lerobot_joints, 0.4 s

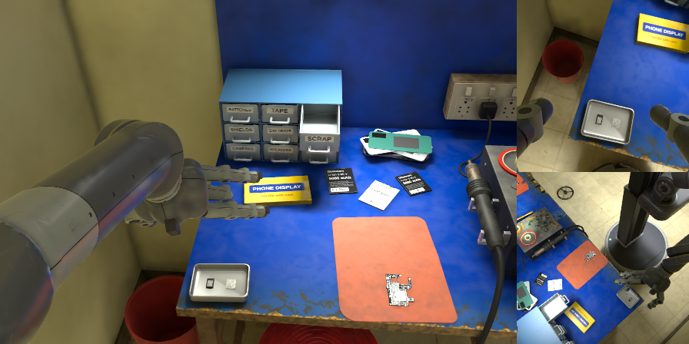R joints -10 49 -82 113 47 42 58, 386 -514 197, 3 -55 -84, -96 -24 12, 103, tips 0 -65 176, 30 124 157, 0 61 178, -30 125 157. Torso joints 670. Camera 168 93 793, 11 -76 -64, -99 -11 -5
{"j1.pos": -10.4, "j2.pos": 49.2, "j3.pos": -81.6, "j4.pos": 112.5, "j5.pos": 47.2, "j6.pos": 42.1, "j7.pos": 58.2, "grip.pos": 67, "thumb_x.pos": 0.0, "thumb_y.pos": -65.2, "thumb_z.pos": 176.3, "index_x.pos": 30.3, "index_y.pos": 124.4, "index_z.pos": 157.3, "middle_x.pos": 0.0, "middle_y.pos": 60.7, "middle_z.pos": 178.1, "ring_x.pos": -30.3, "ring_y.pos": 124.5, "ring_z.pos": 157.2, "t1.pos": 670.2}

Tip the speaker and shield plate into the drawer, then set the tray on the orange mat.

{"j1.pos": 11.3, "j2.pos": 40.6, "j3.pos": -62.6, "j4.pos": 108.5, "j5.pos": 49.9, "j6.pos": 44.4, "j7.pos": 25.5, "grip.pos": 67, "thumb_x.pos": 0.0, "thumb_y.pos": -63.7, "thumb_z.pos": 176.3, "index_x.pos": 30.3, "index_y.pos": 125.1, "index_z.pos": 156.9, "middle_x.pos": 0.0, "middle_y.pos": 61.4, "middle_z.pos": 178.1, "ring_x.pos": -30.3, "ring_y.pos": 125.1, "ring_z.pos": 156.8, "t1.pos": 671.0}
